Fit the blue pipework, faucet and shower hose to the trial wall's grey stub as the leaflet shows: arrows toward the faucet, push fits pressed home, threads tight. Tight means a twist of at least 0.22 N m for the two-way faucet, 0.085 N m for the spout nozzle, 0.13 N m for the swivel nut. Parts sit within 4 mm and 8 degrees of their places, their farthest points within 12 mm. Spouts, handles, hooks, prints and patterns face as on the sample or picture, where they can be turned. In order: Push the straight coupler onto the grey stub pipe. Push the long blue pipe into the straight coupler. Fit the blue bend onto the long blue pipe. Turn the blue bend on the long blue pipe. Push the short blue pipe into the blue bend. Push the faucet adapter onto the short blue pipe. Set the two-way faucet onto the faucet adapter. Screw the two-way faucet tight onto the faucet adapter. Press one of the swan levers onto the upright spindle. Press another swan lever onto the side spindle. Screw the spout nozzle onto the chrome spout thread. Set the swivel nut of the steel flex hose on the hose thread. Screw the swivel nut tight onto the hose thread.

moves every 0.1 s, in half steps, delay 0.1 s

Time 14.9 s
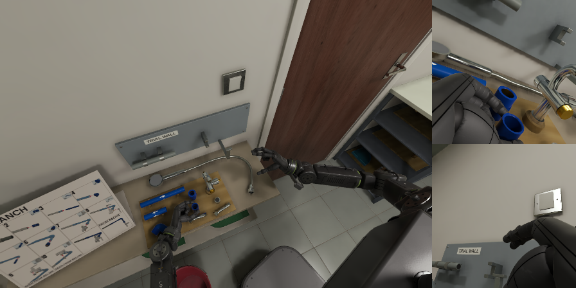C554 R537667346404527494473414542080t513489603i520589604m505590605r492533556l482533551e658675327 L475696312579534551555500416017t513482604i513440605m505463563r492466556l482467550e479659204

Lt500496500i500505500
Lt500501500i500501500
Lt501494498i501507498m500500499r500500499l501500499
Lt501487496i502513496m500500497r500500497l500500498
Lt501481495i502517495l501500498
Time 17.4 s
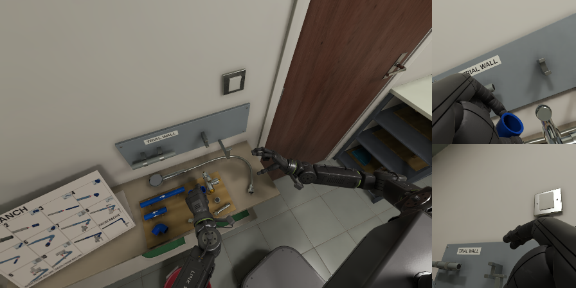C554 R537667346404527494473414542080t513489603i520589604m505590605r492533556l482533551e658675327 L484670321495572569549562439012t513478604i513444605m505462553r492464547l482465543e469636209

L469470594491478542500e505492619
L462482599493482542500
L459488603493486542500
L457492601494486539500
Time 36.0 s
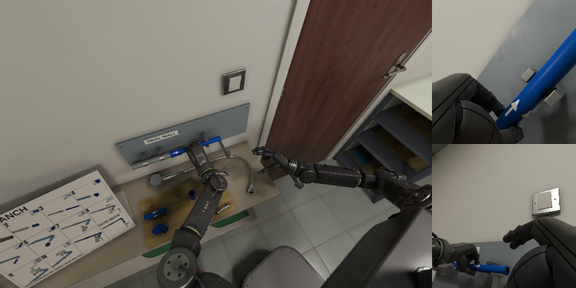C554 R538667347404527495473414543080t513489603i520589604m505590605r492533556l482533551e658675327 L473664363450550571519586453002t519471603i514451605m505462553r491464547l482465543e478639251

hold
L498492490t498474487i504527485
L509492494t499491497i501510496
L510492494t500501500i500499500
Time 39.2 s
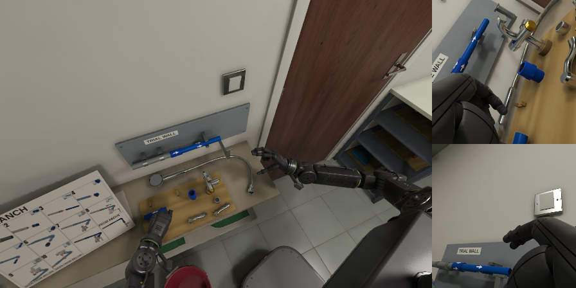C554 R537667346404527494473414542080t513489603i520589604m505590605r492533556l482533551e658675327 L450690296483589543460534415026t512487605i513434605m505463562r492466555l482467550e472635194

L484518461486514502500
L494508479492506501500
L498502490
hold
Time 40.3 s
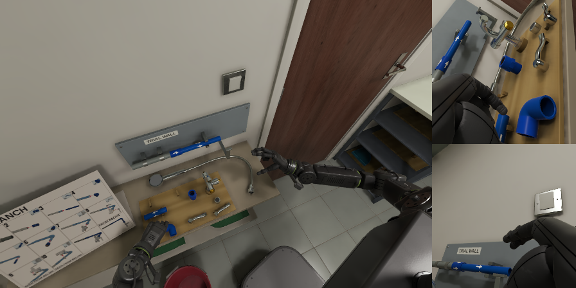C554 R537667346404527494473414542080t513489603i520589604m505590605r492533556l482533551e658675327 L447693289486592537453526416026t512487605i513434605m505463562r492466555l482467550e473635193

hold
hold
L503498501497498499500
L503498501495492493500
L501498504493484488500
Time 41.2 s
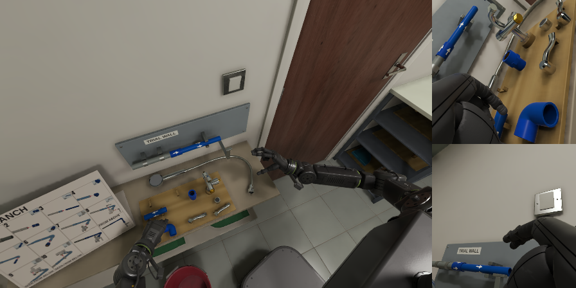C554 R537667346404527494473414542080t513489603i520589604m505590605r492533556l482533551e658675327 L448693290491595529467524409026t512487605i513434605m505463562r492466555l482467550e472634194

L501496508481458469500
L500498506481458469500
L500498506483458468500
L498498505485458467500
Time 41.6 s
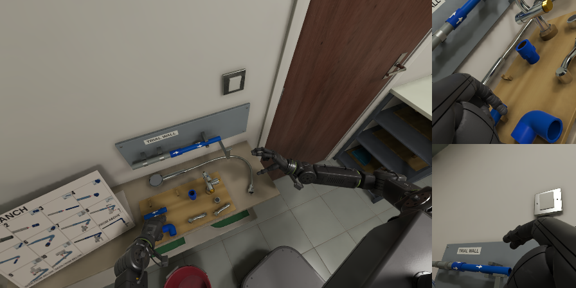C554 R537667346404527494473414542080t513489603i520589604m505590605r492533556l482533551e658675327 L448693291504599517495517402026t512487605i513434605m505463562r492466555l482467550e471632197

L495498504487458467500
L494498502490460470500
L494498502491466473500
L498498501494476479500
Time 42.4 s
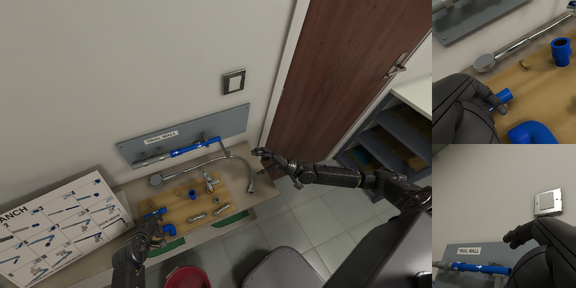C554 R537667346404527494473414542080t513489603i520589604m505590605r492533556l482533551e658674327 L447693292529595511535500406026t512487605i513434605m505463562r492466555l482467550e470629201

hold
L502504499
L502510499
L504518499501500502500
L506526498
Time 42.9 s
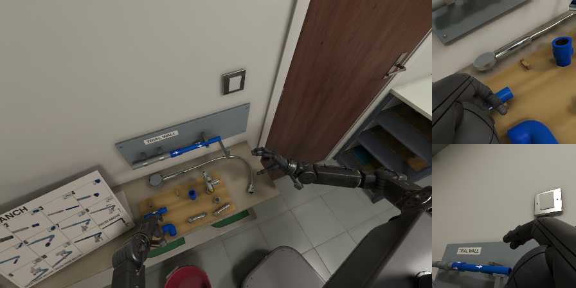C554 R537667346404527494473414542080t513489603i520589604m505590605r492533556l482533551e658674327 L447694292529595511535500406026t512487605i513434605m505463562r492466555l482467550e470629201

L506528500
L504528500t500497500i500503500
L504522500t500494500i500505500
L504514500
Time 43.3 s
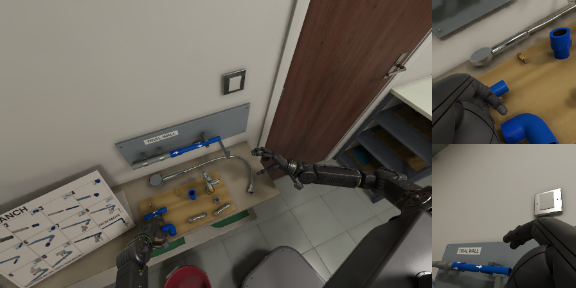C554 R537667346404527494473414542080t513489603i520589604m505590605r492533556l482533551e658674327 L447699293529595511535500406025t513487605i513435605m505463562r492466555l482467550e470631202

L504506499t500495500i500505500
Lt500496500i500504500
Lt500496500i500504500
L502498499t500495500i500504500
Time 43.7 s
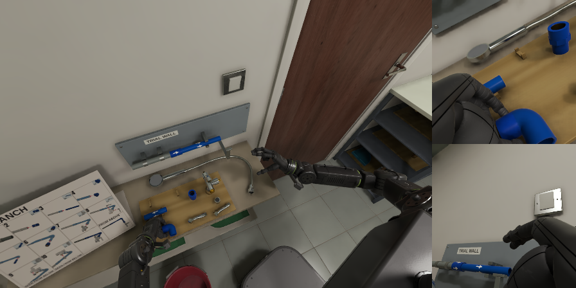C554 R537667346404527494473414542080t513489603i520589604m505590605r492533556l482533551e658674327 L448701293529595511535500407016t513480605i513441605m505463562r492466555l482467550e470632202

Lt500499500i500501500
Lt501493498i501506498r500500499
Lt501487496i502513496m500500497r500500498l501500498
Lt501482494i502517494r500500497
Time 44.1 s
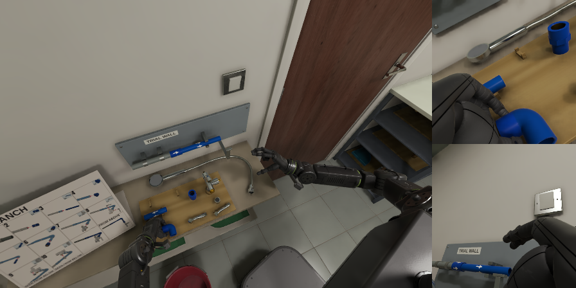C554 R537667346404527494473414542080t513489603i520589604m505590605r492533556l482533551e658674327 L448701293529595511535500407012t513478605i513443605m505463562r492466555l482467550e470632202

Li502516495
Li502516495m500500497r500500498l501500498
L502494499r500500498
L503490501m500500497r500500498l500500498
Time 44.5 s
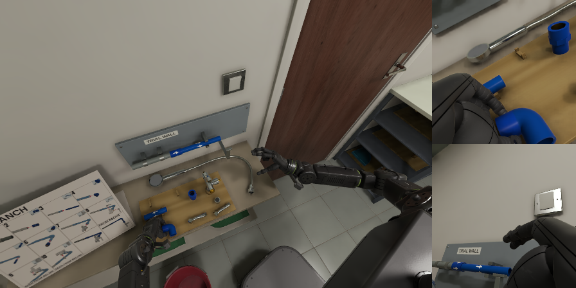C554 R537667346404527494473414542080t513489603i520589604m505590605r492533556l482533551e658674327 L448701293529595511535500407010t512476604i513443605m506463558r492466552l483467547e470632202

L509482501500502500500
L516472502502504499500m500500498r500500498l500500498
L535462506505510496500
L554454511509516494500m500500498r500500498l500499498
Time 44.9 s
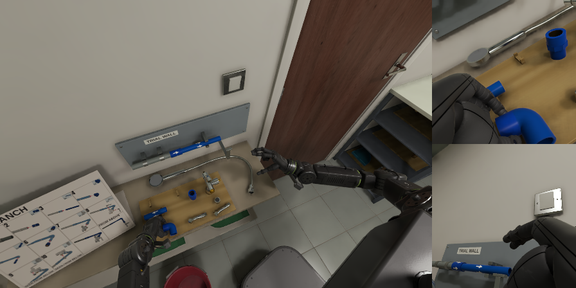C554 R537667346404527494473414542080t513489603i520589604m505590605r492533556l482533551e658674327 L449698293529595511534501406010t512476604i513444605m506463555r492467550l482467545e470631202

L576452517512522491500
L590448520513526490500
L600446523514528488500m500499499r500499499l500499499
L604446523514528488500
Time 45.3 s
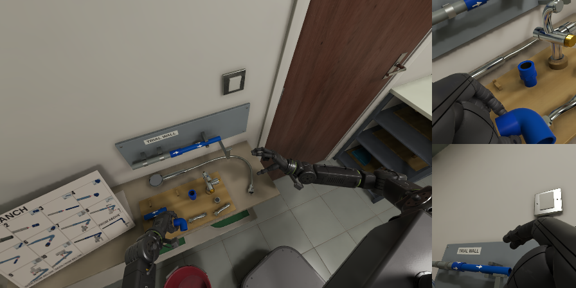C554 R537667346404527494473414542080t513489603i520589604m505590605r492533556l482533551e658674327 L462689296535593513522506403010t512476604i513444605m506463554r492467548l482466544e470629199

L604446523514528488500
L602446524514530488500
L602446524514530488500r500499499l500499500
L602446524514530488500e494494522
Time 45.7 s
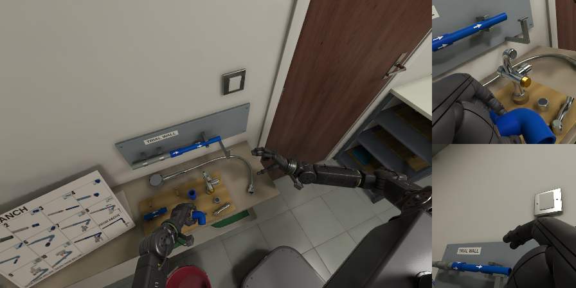C554 R537667346404527494473414542080t513489603i520589604m505590605r492533556l482533551e658674327 L481680300544589514505513401011t512476604i513444605m506462553r492466548l482465543e470629199

L602446524514528488500e494500524
L602446524514528488500e494502528
L602446524514528486500e494508535
L602448524514530486500e494506543
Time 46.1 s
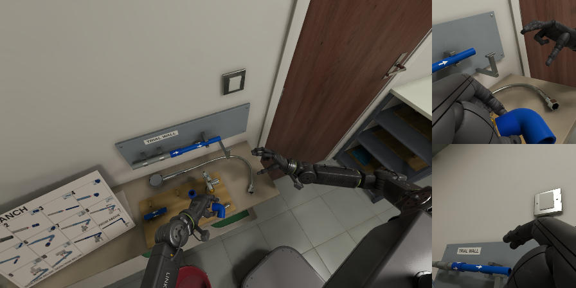C554 R537667346404527494473414542080t513489603i520589604m505590605r492533556l482533551e658674327 L499671305552584513489522403011t512476604i513444605m506462553r492465547l482465543e469629203

L601448522514530488500
L601446522516528487500
L601446522516528487500
L600448524514528488500
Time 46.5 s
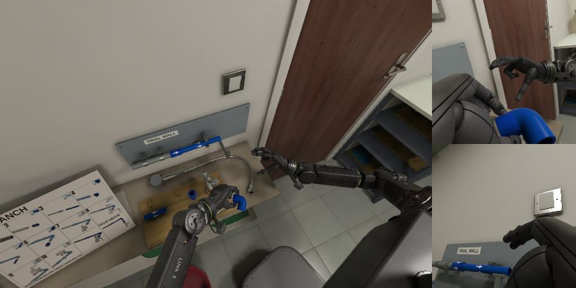C554 R537667346404527494473414542080t513489603i520589604m505590605r492533556l482533551e658674327 L517661309561579510474532409011t512476604i513444605m506462553r492465547l482465543e468629210

L596448530517526493500
L589450540521522498500
L575452554528516506500
L564454567534510514500
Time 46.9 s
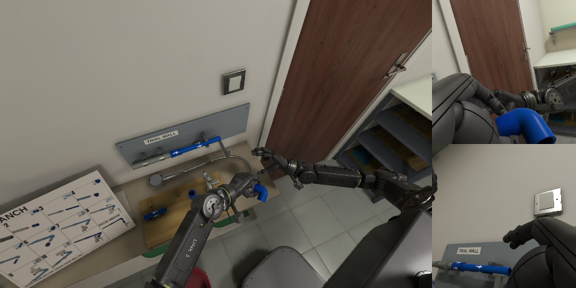C554 R537667346404527495473414542080t513489603i520589604m505590605r492533556l482533551e658674327 L534652315565576509462542418011t512476604i513444605m506462553r492465547l482465543e468630222

L551456583539502523500
L544458592543498528500
L539460598547496531500
L539460597548496533500
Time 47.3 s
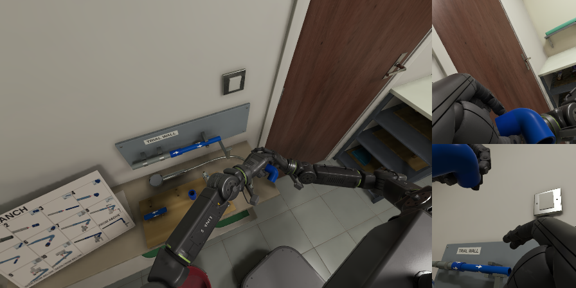C554 R537667346404527495473414542080t513489603i520589604m505590605r492533556l482533551e658674327 L542645330554580526453554430011t512476604i513444605m506462553r492465547l482465543e470627237

L537460597549496532500
L535462598549496532500
L529468594548496534500
L516476588545494538500
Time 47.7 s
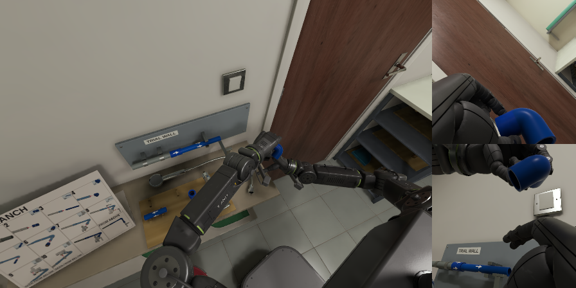C554 R537667346404527495473414542080t513489603i520589604m505590605r492533556l482533551e658674327 L549638349539578550443562447011t512476604i513444605m506462553r492465547l482465543e476620252

L491494575541494544500
L464512562537494550500
L438532549534492558500e513490516
L421544540531492561500e500534504
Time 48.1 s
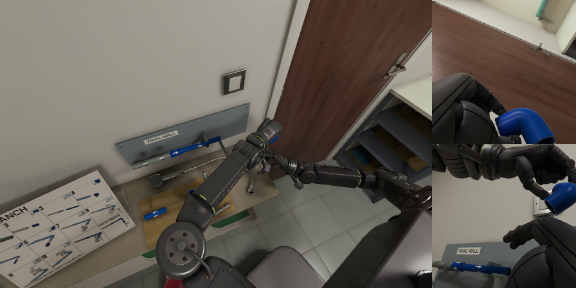C554 R537667346404527494473414542080t513489603i520589604m505590605r492533556l482533551e658674327 L546638363517571569428556460011t512476604i513444605m506462553r492465547l482465543e482611261

Re499500503 L413552535530490563500e490572497
Re501496502 L408556535530490563500e491592495
L408558533530490563500e495586493
L408558533527490562500e501572497
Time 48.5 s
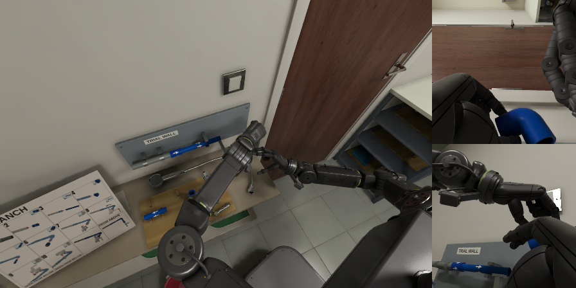C554 R537667346404527494473414542080t513489603i520589604m505590605r492533556l482533551e658675327 L530647370488558581412532464011t512476604i513444605m506462553r492465547l482465543e481619261

L415554530526490559500e506562498
L427546527523492551500
L445534520517494538500
L466524512510496526500
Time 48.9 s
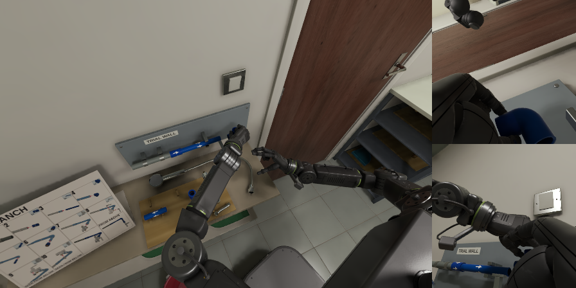C554 R537667346404527494473414542080t513489603i520589604m505590605r492533556l482533551e658674327 L515655376467537587407506463011t512476604i513444605m506462553r492465547l482465543e482631261

L483512505506498515500
hold
hold
hold
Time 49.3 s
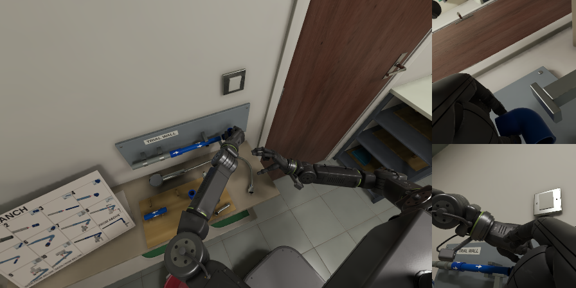C554 R537667346404527494473414542080t513489603i520589604m505590605r492533556l482533551e658674327 L511658378463531588408499462011t512476604i513444605m506462553r492465547l482465543e483634261

hold
hold
L500498496t502485496r499499500
L500496494
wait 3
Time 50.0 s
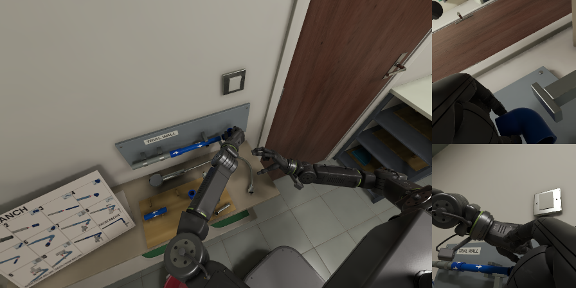C554 R537667346404527494473414542080t513489603i520589604m505590605r492533556l482533551e658674327 L511657377463531588408499462011t513477604i513444604m506462553r491464547l481464543e482634260

hold
L497500499500498500500
L494502500499498503500
L491502499
L491500495
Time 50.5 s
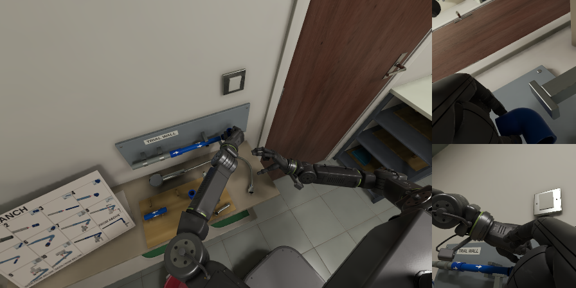C554 R537667346404527494473414542080t513489603i520589604m505590605r492533556l482533551e658674327 L511658378462531587408499461011t513477604i513444604m506462553r491464547l481464543e483634261

L491498493
L491498493
L489498494
L488498492
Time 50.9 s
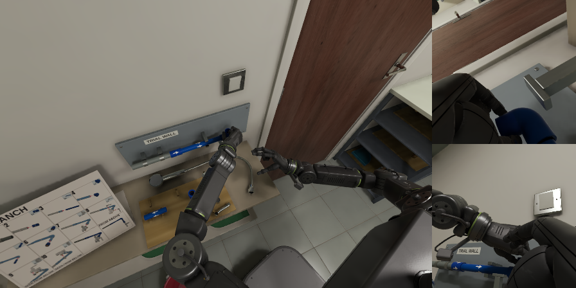C554 R537667346404527494473414542080t513489603i520589604m505590605r492533556l482533551e658674327 L509658377462531587408498461011t513477604i513444604m506462553r491464547l481464543e482633260

L488498492
L490498491
L491498493
L491498493
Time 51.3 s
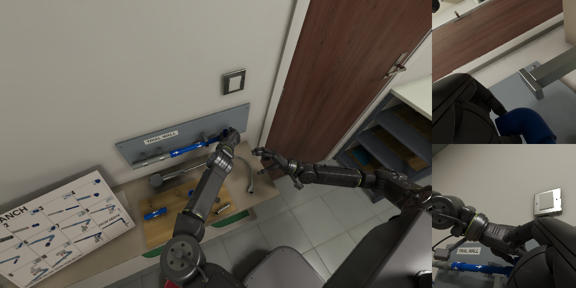C554 R537667346404527494473414542080t513489603i520589604m505590605r492533556l482533551e658674327 L507658376462531587408498461011t513477604i513444604m506462553r491464547l481464543e481632259

L491498493
L490498491
hold
hold
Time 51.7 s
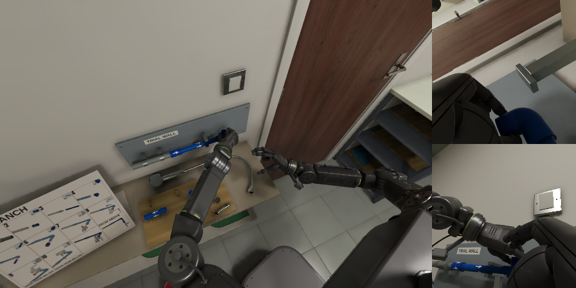C554 R537667346404527494473414542080t513489603i520589604m505590605r492533556l482533551e658674327 L505658375462531587408498461011t513477604i513444604m506462553r491464547l481464543e480631258

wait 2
Lt500492498i501508498
Lt500501500i500501500
Li500499500
Lt500501500i500498500
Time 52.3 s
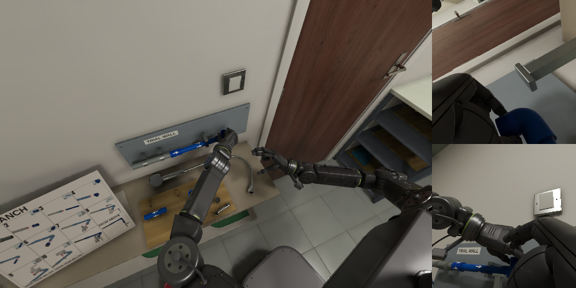C554 R537667346404527494473414542080t513489603i520589604m505590605r492533556l482533551e658674327 L505658375462531587408498461012t513478604i513443605m506462553r491464547l481464543e480631258

Lt500501500i500498500
Lt500502500i500498500
Lt500506500i500495500m500501503r500500501l500502502
Lm500500505r500502505l500501502
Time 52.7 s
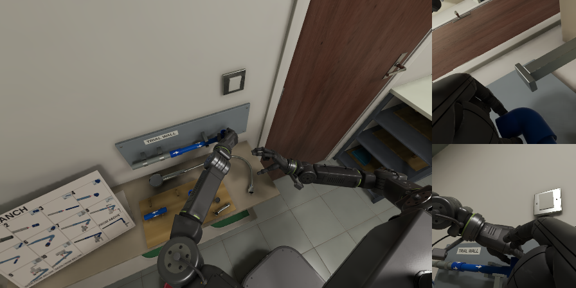C554 R537667346404527494473414542080t513489603i520589604m505590605r492533556l482533551e658674327 L505658375462531587408498461016t513480604i512440605m506462553r491464547l481464543e480631258

Li500498500m500500505r500501504l501502504
Rt500503501i500495501m500497500 L502498495m500500505l501501502
R498496501496500500500t500508501i500489501m500492500 L503496490m500501504r500500502
R495496504489500500500t500512501i500486501m500488500 L505494485m500501504l500500501
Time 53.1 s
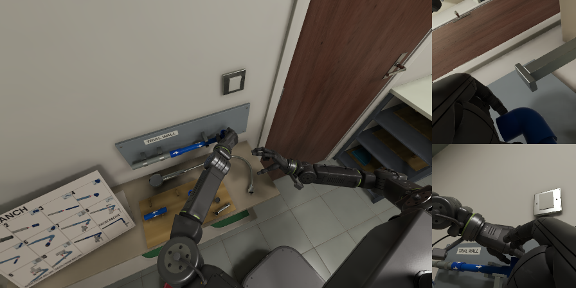C554 R537667346404527494473414542080t513490603i520588605m505589605r492533556l482533551e658674327 L505658375462531587408498461022t513485604i512437605m506462559r491465551l482467546e480631258

R491494510476498499500t500512500i500488500m500488500 L507490474501500497500i500499500r500500502
R487492516465498499500t500511500i500489500m500488500 L509486464501500491500l500500501
R480486521454498497500t500512500i500489500m500488500e453572437 L506480450498500479500r500500502l500500501e478496461
R477482524445498498500t500507500i500496500m500489500e411610381 L500476442495502465500l500500501
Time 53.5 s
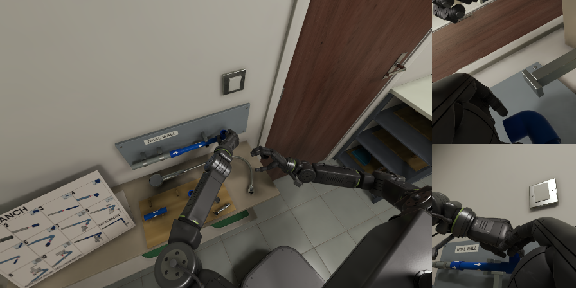C554 R536667348404527490472420552056t513504604i520571606m505575605r492533556l482533551e656676326 L506656372463531587408500461022t513485604i512436605m506464562r491466553l482467547e478633254

R481486527441498498500t500505500i500496500m500495500e385608365 L493470434494502453500l500500501
R484490530441498498500t500504500m500497500e383576392 L488470432495504444500r500500501l501500501
R483492533441500498500t500504500e394542430 L485470431493504440500l501500501
R481490533439500499500t500511499i500494499m500493499r500500499l501500499e416518469 L486470432493504440500r500501501
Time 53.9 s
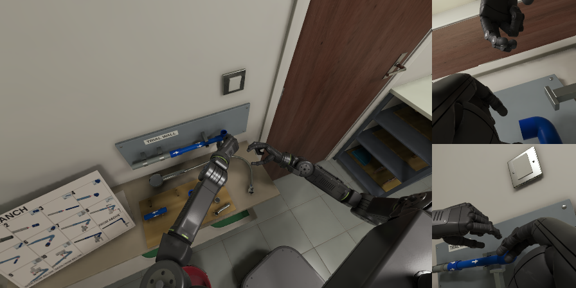C554 R532664352405523479470442576040t513512605i520565606m505565605r492533556l482533551e640692307 L505652361473542587410522462022t513485604i512436605m506464562r491466555l482467549e473629245

R480488532438500497500t500501500i500499500m500499500e440502500 L485472431493502440500l500500501
R480488530440498496500t500499500i500501500e458494523 L484478429493500438500
R478488530440500496500e467488535 L484494427495498439500
R476490531442502495500e470484542 L485514424497496439500
